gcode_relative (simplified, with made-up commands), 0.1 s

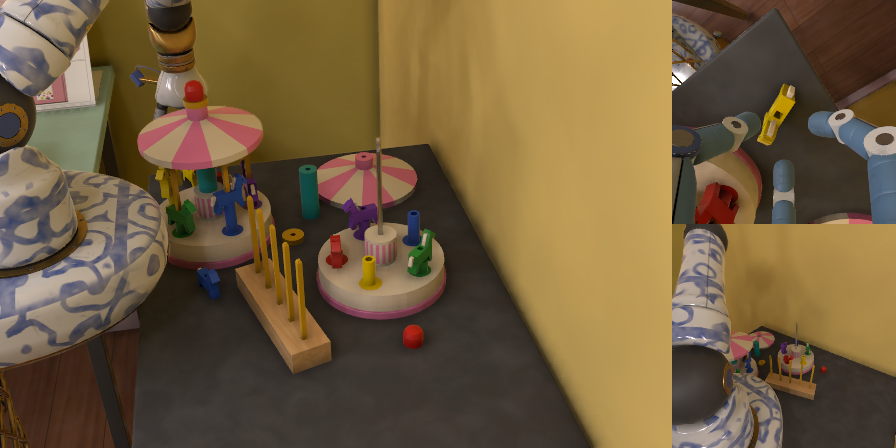R 262 442 74, 0 0 -100, 91 41 0, 43, tips 0 -29 147, 26 15 147, -25 15 147. Base. Camera 313 -905 759, 12 83 -55, 98 -18 -4

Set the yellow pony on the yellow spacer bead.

G91 G1 X-0.2 Y0.0 Z-4.7 A0.0 B0.0 C-0.5 S42.7
